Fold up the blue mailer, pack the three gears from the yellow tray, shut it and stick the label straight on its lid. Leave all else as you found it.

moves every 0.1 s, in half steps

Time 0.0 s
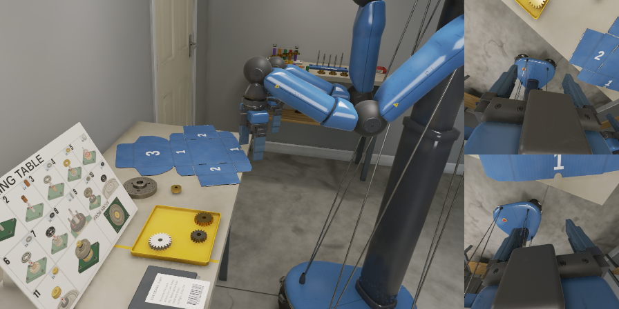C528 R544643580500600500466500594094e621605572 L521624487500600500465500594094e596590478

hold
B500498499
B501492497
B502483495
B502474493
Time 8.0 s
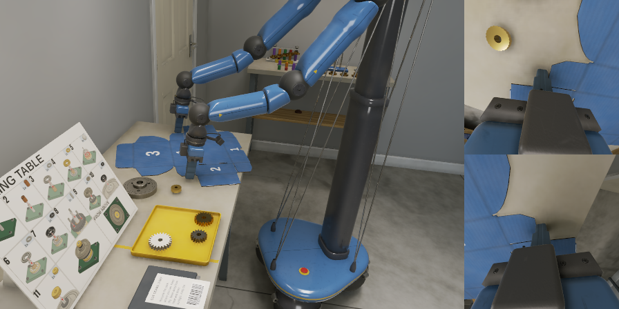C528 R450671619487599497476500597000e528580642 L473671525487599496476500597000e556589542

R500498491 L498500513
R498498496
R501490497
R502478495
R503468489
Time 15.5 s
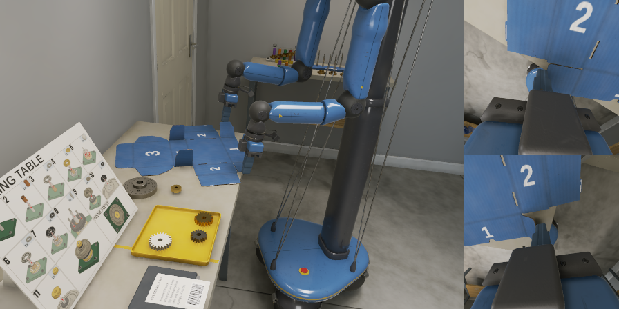C528 R501657623486599497475499597000e582605657 L523671539487599496475501597000e609605554

R515496447
R513504448
R513518448
R515530447
R514538454
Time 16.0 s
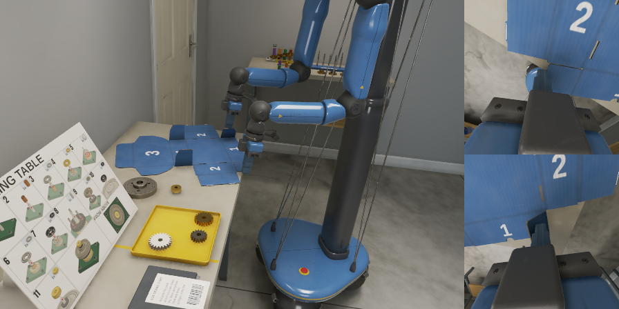C528 R505662608487599497475500597000e580605654 L522671539487599496475500597000e609605554

R511542465
R506544477
R502540487
R501524497 L500500504
L498500508
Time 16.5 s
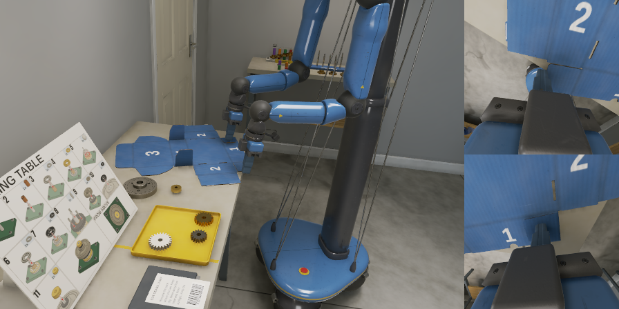C528 R506669604486599497475500597000e578604652 L523671540486599496475501597000e609605554

L496492509
L496482509
L495470512
L493460517
L490456528
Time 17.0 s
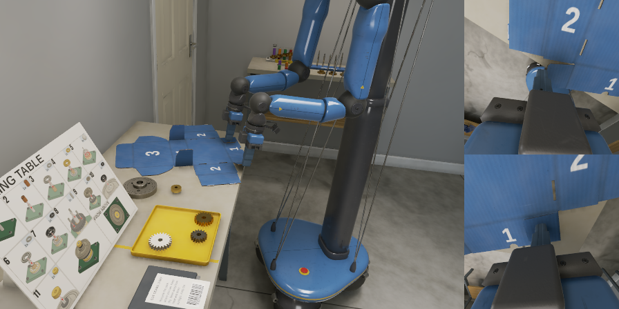C528 R506669604487599497475500597000e578604652 L522663542487599495475501597000e609605554

L488458536
L485468544
L485480551
L483498552
L484506550
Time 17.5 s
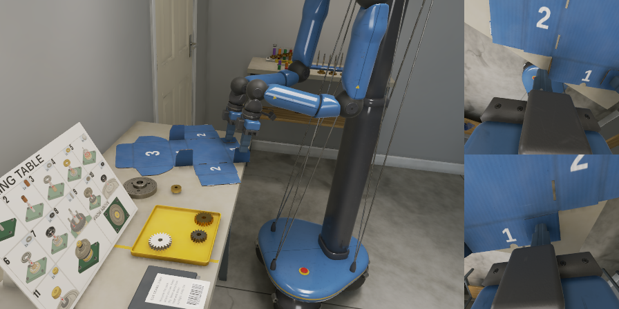C528 R506669604487599497475500597000e578605652 L519657554487599496475501597000e606605553

L485518551
R502510499 L483530552
R501488497 L486540546
R501462497 L488544536
R499432498 L494544523
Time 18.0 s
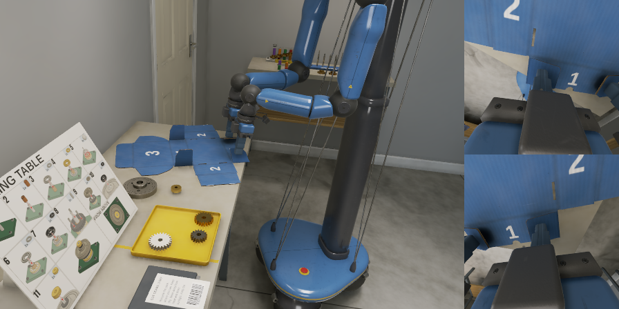C528 R506663604487599497475500597000e579605653 L515667566487599496475500597000e602605554

R502420499 L498534513
R498436501 L499496507
R490460507 L500462504
R473478521 L498434501
R457490534 L498424501
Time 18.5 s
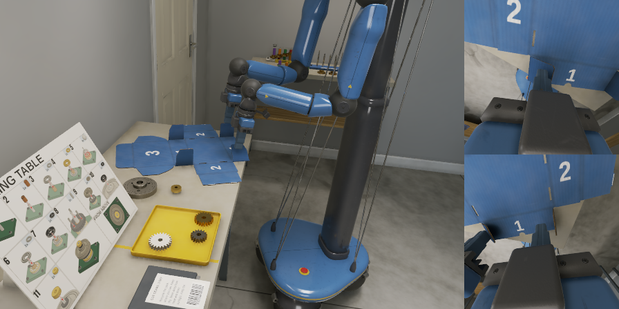C528 R502651607487599496475500597000e577604652 L515659568486599496475500597000e602605554

R442498549 L496438497
R434500563 L494460489
R435506569 L488478470
R440516573 L481490449
R442520574 L476496429
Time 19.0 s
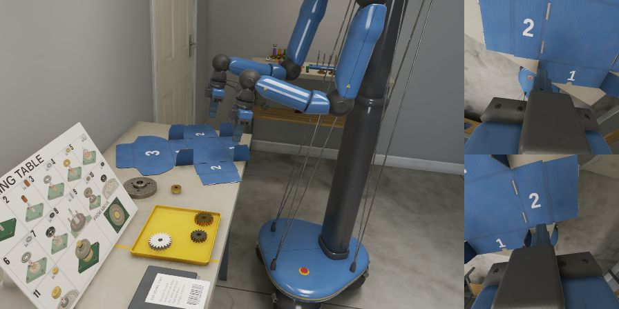C528 R485653625487599496475500597000e569603652 L512651559487599497475500597000e599605554

R445522575 L471500413
R448524571 L475508407
R452524567 L482516407
R460530553 L487520407
R470536541 L490522405
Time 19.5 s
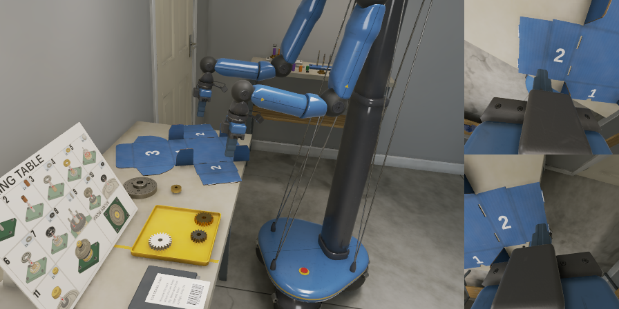C528 R472661643487599496475500597000e559601655 L506654534487599497475499597000e593604551

R479544529 L490524410
R483544518 L490526419
R491526509 L491530432
R499506503 L493536449
L494542464
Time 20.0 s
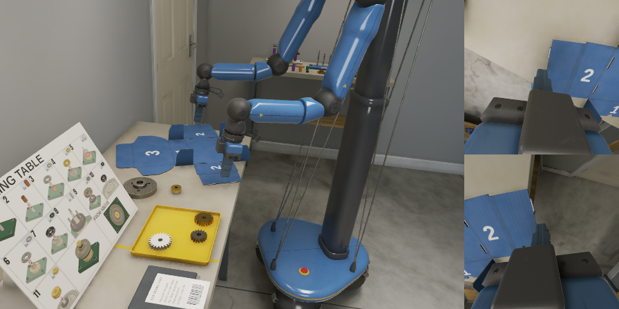C528 R469668647487599497475500597000e556599656 L504663515487599497475500597000e586603546

L497544477
L498528488
hold
hold
hold
R490504503500496500500 L505502509500498500500
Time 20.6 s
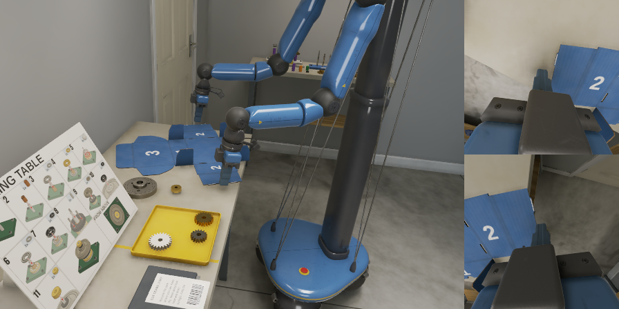C528 R469668646487599497475500597000e556599656 L503668512487599497475500597000e585602544

R484508504500494500500 L508506514500496500500
R489512501 L505512513500496500500
R499518494 L501516511
R502512487 L499510510
R504502486 L496502509
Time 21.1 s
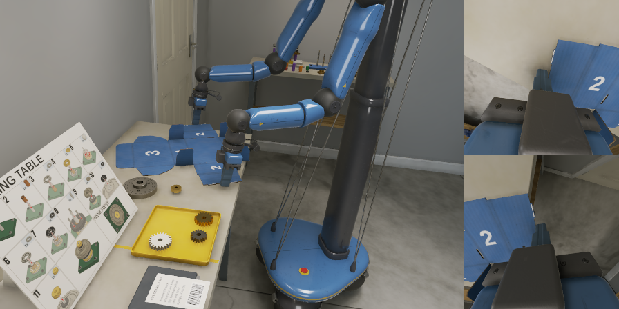C528 R467671646487599496473500596000e553598656 L504671516487599496473500596000e586603546

L498500505
R501496497
R501490497
R503480496
R504468491
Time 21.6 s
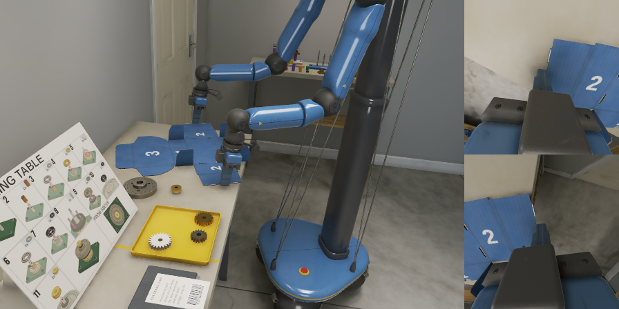C528 R467669645487599497473500596000e554598656 L504671516487599496473500596000e586603546

R506458486
R509454475 L499500503
R512456464
R514466454
R515478449
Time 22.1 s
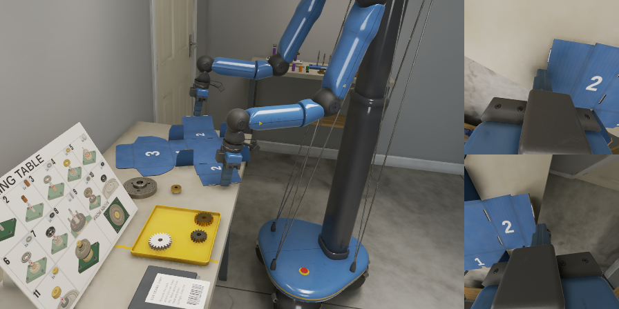C528 R469657638486599497473499596000e556599654 L504671516487599495473501596000e586603546

R516494446
R516506446
R517520443
R517532443
R515540451
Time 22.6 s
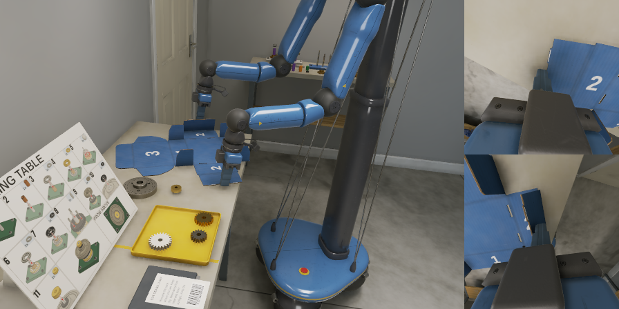C528 R473660623487599497473500596000e557599649 L504671516487599496473500596000e586603546

R511546462
R507546478
R503540489
R503524496 L498500505
L498498508
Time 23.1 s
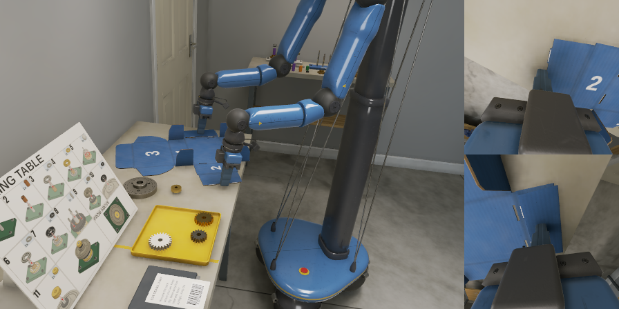C528 R475670617487599497473500596000e556599647 L504671516487599496473500596000e586603546

R502506499 L498490508
L498480508
L496468514
L493458520
L491456530
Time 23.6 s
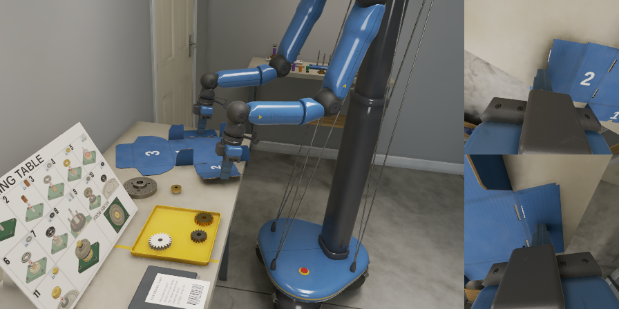C528 R475670617487599497473499596000e556599647 L503664518487599495472501596000e586603547

L490458537
L487466543
L484476550
L484492554
L485506556
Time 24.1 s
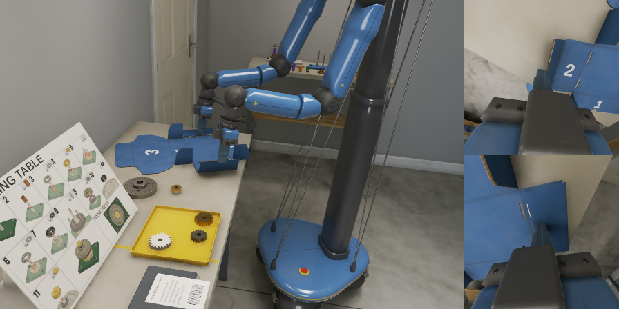C528 R475670617487599497473500596000e556599647 L500656529487599496473501596000e586603549

L484522559
R499504503 L481532558
R497490515 L485540549
R493474529 L489546538
R489468535 L494546523
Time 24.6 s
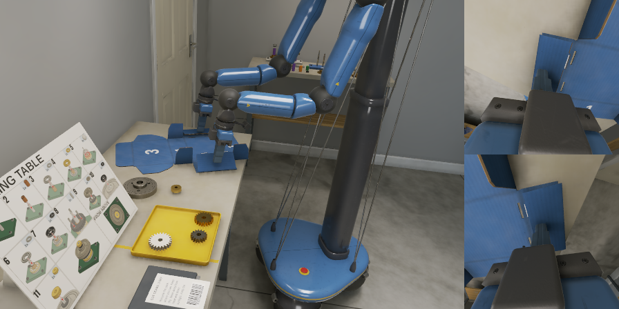C528 R475667620487599496473500596000e557599649 L496665543487599496473500596000e583602552

R489472535 L498542513
R493484522 L500526504
hold
hold
hold
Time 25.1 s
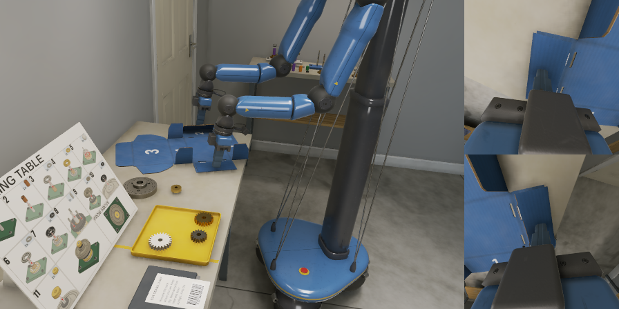C528 R473663625487599496473500596000e557599650 L495670545486599496473500596000e582602552

hold
R497500499
hold
R496500497
hold
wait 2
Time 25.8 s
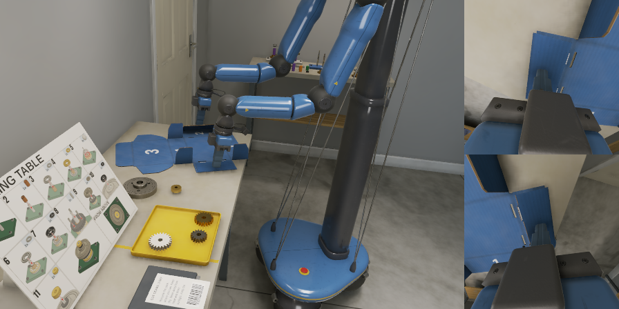C528 R473663624487599496473500596000e557599650 L495670545487599496473500596000e582602552

R494504519 L506490486
R489508535 L509476470
R490516533 L510470463
R494524519 L511474462
R498530508 L512486459
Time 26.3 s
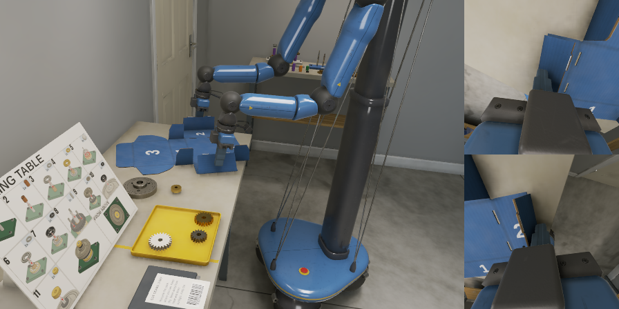C528 R471668631487599496473500596000e556599652 L498664537487599497473500596000e585603550

R501532502 L512500459
R502520499 L508514468
R502506499 L505524479
L502530492
R502500499 L500532500
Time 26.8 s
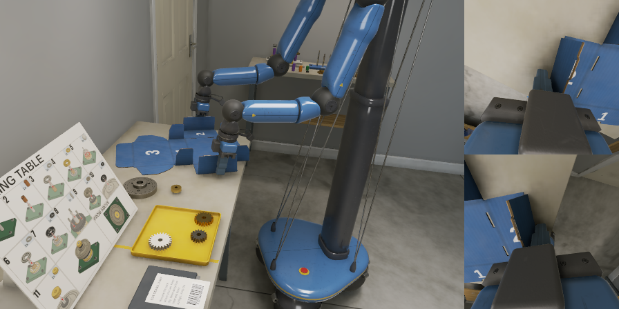C528 R471671631487599496473500596000e555599652 L500670530487599496473500596000e585603549

R503500494 L499520510
R504500486 L496504514
R503498489 L497500511
L497498504
R501492497 L499490503
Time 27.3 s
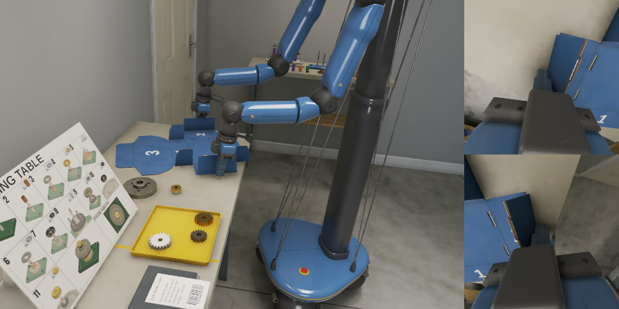C528 R472671629487599497473500596000e556599651 L499671532487599496473500596000e585603549

R502482495 L498480505
R502470492 L498470508
R505462488 L498462513
R507456480 L495456521
R507454471 L492454527
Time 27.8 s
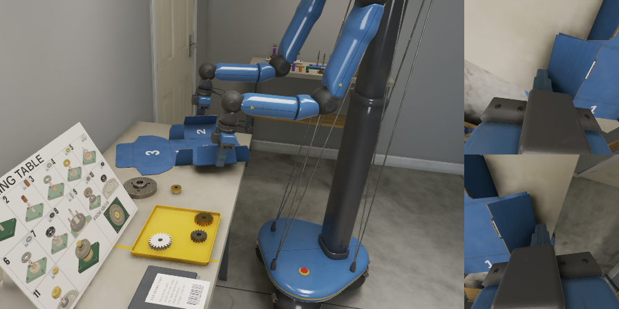C528 R472661626487599497473499596000e557599651 L498662535487599496473501596000e585603550

R507460467 L490458533
R507468471 L491466530
R499478503 L500480500
R489488535 L509488466
R490486544498500501500 L514488458
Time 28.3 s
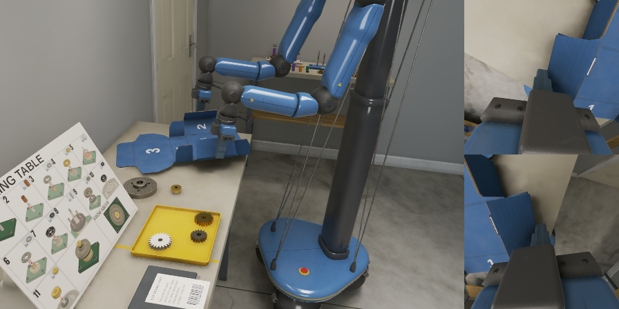C528 R472655627487599496473500596000e557599650 L498655534487599496473500596000e585603550

R496474534497500504540 L515478469499500503500
R506456520498500505540 L517462484498500505500
R515442508499498507540 L517446498498500508540
R520450496499490507540 L518448508497508506540
R524466481501478502540 L519460519496520502540
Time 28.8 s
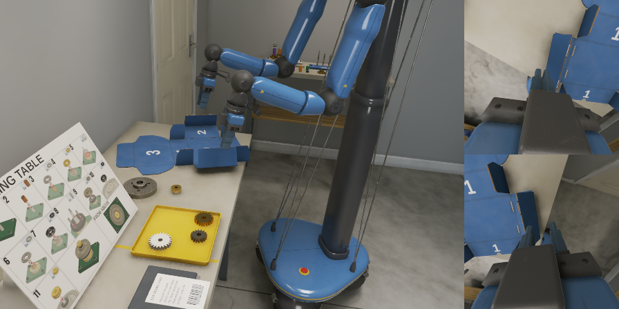C528 R475643630482598494467500594041e561601653 L503643533481598495477501597012e590604550

R533484460503460496540 L520480533496536497540
R539498442505444493540 L522494545497552495540
R544504433506434490532 L527500551496562493540
R548504429505430488500 L528502553495566491540
R551510430505430488500 L529504555495566491532
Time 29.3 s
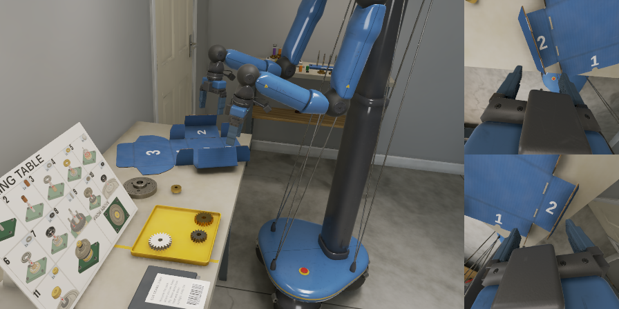C528 R487643613494599492421501561094e562601649 L510642546486599500531504595084e595605552

R553520430506430490500 L527506551495566491500
R560534429506432490500 L525512546495566491500
R562546430505432488500 L521520539497566490500
R561550431505432488500 L519528531497566490500
R559550432504436491500 L513532525495566491500
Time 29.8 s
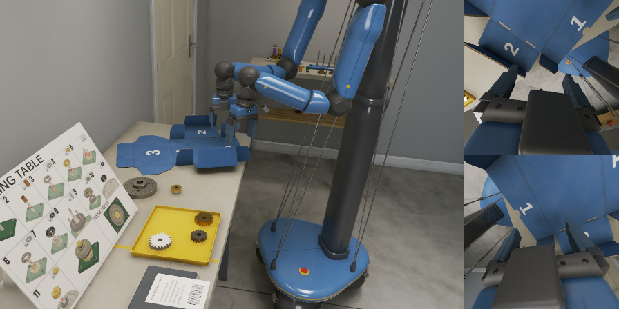C528 R503654593508600499400508499094e563600642 L516647557495600502582503557094e597605554

R551542443502444492500 L511534521495562491500
R540532456503456494500 L510530519496554493500
R523516476503476496500 L507518512498532496500
R508504494
L500500500500502500500
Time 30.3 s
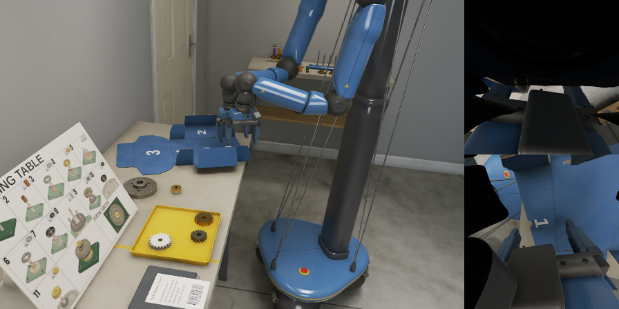C528 R511660585512599504405512473094e563599637 L518653560500600500596500528094e597605554

L500498500
hold
hold
hold
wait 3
R504506500500502500500
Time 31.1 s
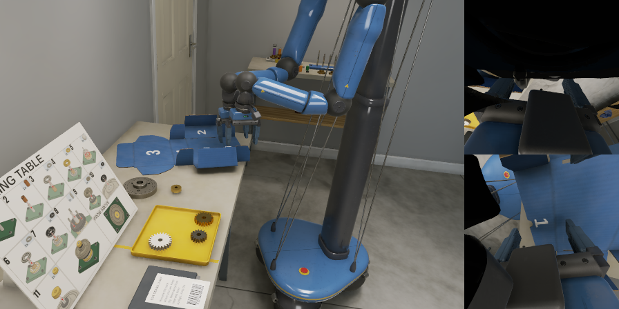C528 R511660585512599504404512473094e563599637 L518653560500600500596500527094e597605554

R508514498
R505530497500502500500
R502544499 L500504500
R501544502 L499524498
R505538504 L498544496500502500500
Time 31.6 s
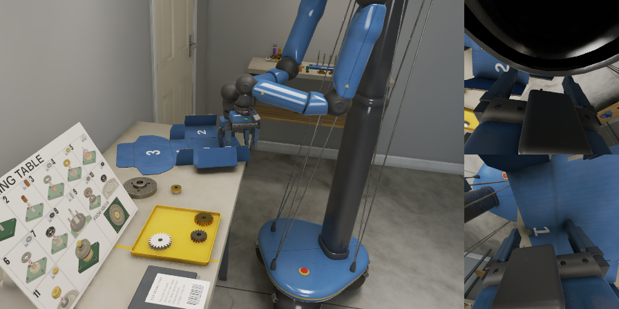C528 R512669585512599503404512475093e563599636 L518656560500600500596500527094e597605554

R508532507 L497554495
R514540509 L495550496500502500500
R515540510 L486528494
L476504493
L468480492
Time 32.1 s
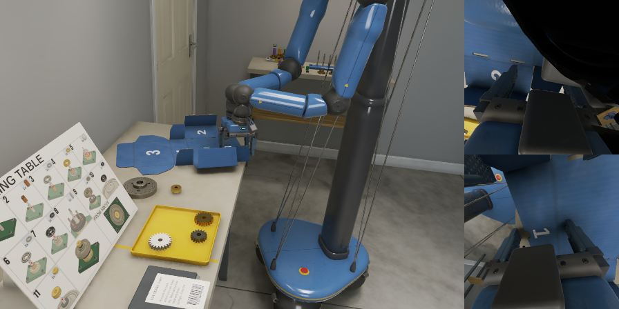C528 R512670585505600501403505474094e566600638 L515663559500600500597500526094e595604554

L468466492
L460462490
L450466488
L442476486
L437486484
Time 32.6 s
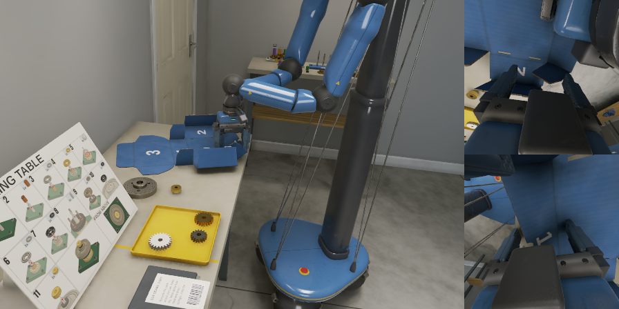C528 R512670585504600501403504474094e566600638 L506654556501600500597499526094e585603554

L436496482
L439506483
L446514484
R512532509 L454520486
R505514504 L470518491
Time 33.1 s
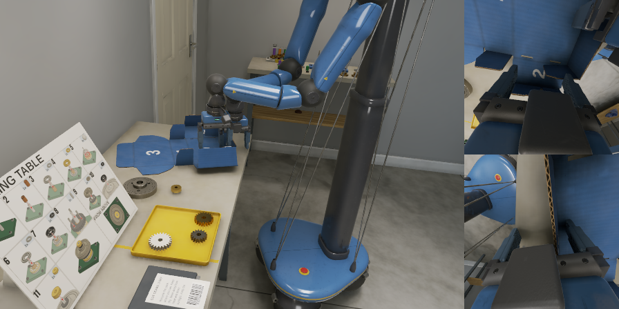C528 R512670585505600501403505474094e566600639 L493655553501600500597499526094e572598553

R497494499
R489482497
R478476493
R459484488
R441494484
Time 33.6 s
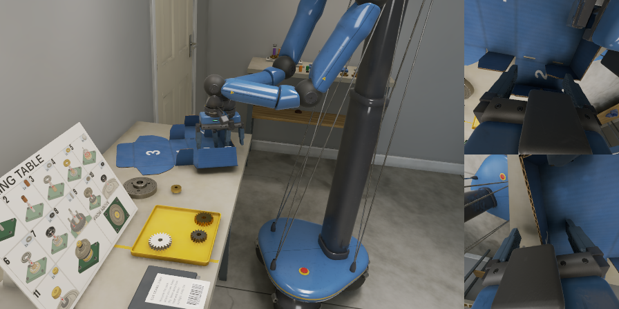C528 R505667583512599503404512474094e559597634 L492655553501600500597499526094e571598553

R440500485
R449504486
R471516493
R491528500
R506534506
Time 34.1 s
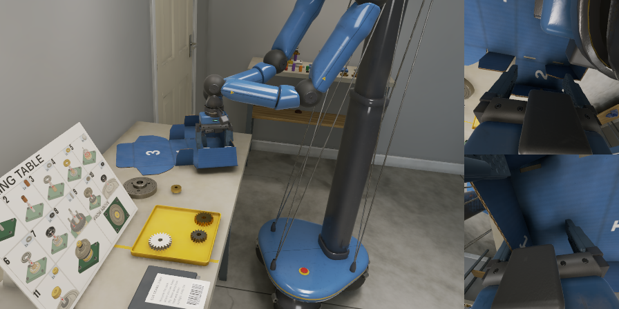C528 R496669581511599503404512474093e549590628 L492655553501600500597499526094e571598553

R514540509
R514542509
hold
hold
hold
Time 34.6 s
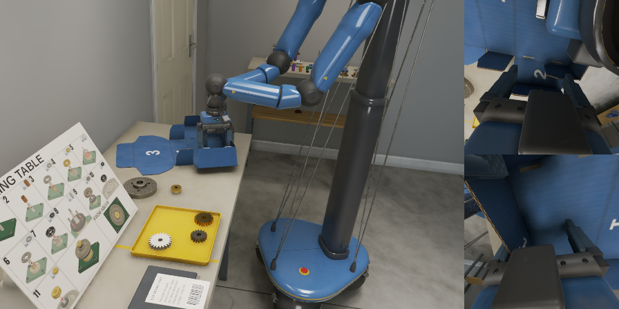C528 R496670581505600501404506474093e551592629 L492655553500600500597500526094e571598553

hold
L495492496
L491476496
L473478492
L455490488
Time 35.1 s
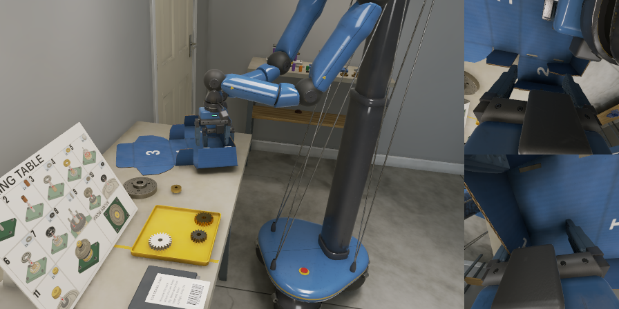C528 R496670581505600501403505474094e552592629 L489650552500600500597500526094e569597553

L428502480
L409508474
L413510477
L431514482
L458528489
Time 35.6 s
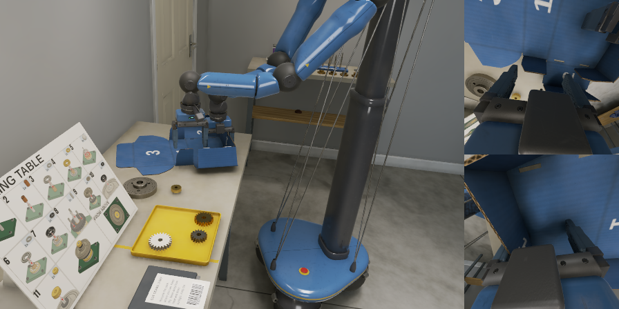C528 R496670581505600501403505474094e552592629 L470652547500600500597500526094e550585551

L481544494
L494558497
L499564498
L505546502
L511520503
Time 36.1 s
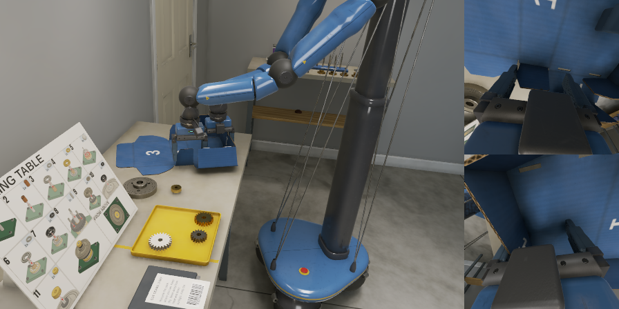C528 R496670581505600501403505474094e552592629 L471664547500600500597501526094e546582550

L514492504501500497500
L523472506502500495500
L534466509502500492500
L545470512503500489500
L555478514502500487500
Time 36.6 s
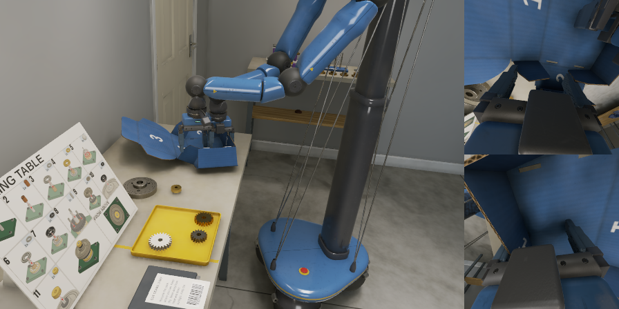C528 R496670581505600501403505474094e552592629 L478655549501600501597499526094e555589551

L559488513504500486500
L559500513504500486500
L558510514502500487500
L550518512
L537522510501500493500
